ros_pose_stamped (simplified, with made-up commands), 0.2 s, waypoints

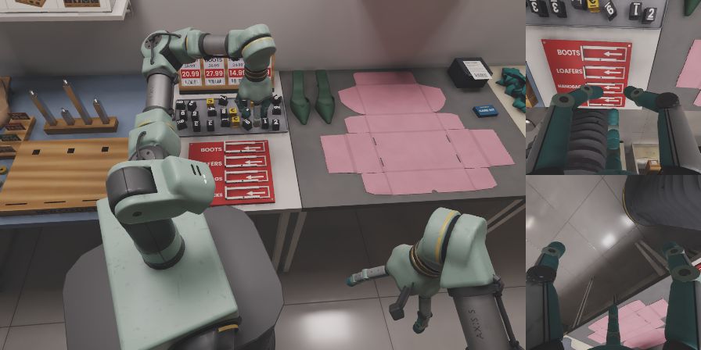R 412 -185 255, 0 0 -100, 0 100 0, 142, tips 0 -82 147, 71 41 147, -71 41 147. L 350 389 213, 0 0 -100, 97 23 0, 36, tips 0 26 146, 22 -13 146, -22 -13 146. Base. Camera 76 -241 915, 25 50 -83, 92 -39 4
right_pose: {position: {x: 0.4122, y: -0.1848, z: 0.2549}, orientation: {x: 0.000, y: -1.000, z: 0.000, w: 0.001}}
right_gripper: {position: 0.1421}
right_thumb: {thumb_x: 0.0000, thumb_y: -0.0818, thumb_z: 0.1467}
right_index: {index_x: 0.0707, index_y: 0.0408, index_z: 0.1467}
right_middle: {middle_x: -0.0707, middle_y: 0.0408, middle_z: 0.1467}
left_pose: {position: {x: 0.3501, y: 0.3891, z: 0.2129}, orientation: {x: 0.619, y: 0.785, z: 0.000, w: 0.000}}
left_gripper: {position: 0.0356}
left_thumb: {thumb_x: 0.0000, thumb_y: 0.0261, thumb_z: 0.1465}
left_index: {index_x: 0.0220, index_y: -0.0126, index_z: 0.1463}
left_middle: {middle_x: -0.0224, middle_y: -0.0130, middle_z: 0.1462}
base: {forward: 0.0000, left: 0.0000, turn_left: 0.000}

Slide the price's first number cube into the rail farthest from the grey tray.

right_pose: {position: {x: 0.4125, y: -0.1846, z: 0.2548}, orientation: {x: 0.000, y: -1.000, z: 0.000, w: 0.001}}
left_pose: {position: {x: 0.3801, y: 0.4269, z: 0.1665}, orientation: {x: 0.559, y: 0.829, z: -0.001, w: 0.000}}
left_gripper: {position: 0.0360}
left_thumb: {thumb_x: 0.0000, thumb_y: 0.0263, thumb_z: 0.1465}
left_index: {index_x: 0.0224, index_y: -0.0127, index_z: 0.1464}
left_middle: {middle_x: -0.0226, middle_y: -0.0132, middle_z: 0.1463}
base: {forward: -0.0001, left: 0.0002, turn_left: -0.001}
